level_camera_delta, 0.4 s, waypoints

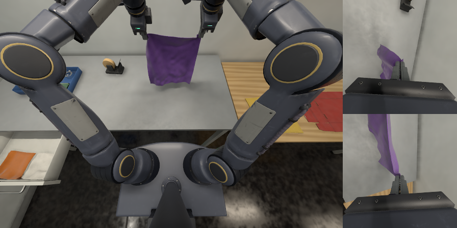R 133 291 548, -1 92 39, -2 -39 92, 2. L -118 296 541, -1 92 39, -1 -39 92, 2. Base. Head 0 63. Camera 1487, 0 89 45, 100 0 0

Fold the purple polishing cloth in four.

R495513541514500500498 L488517541513500500498 B500500500
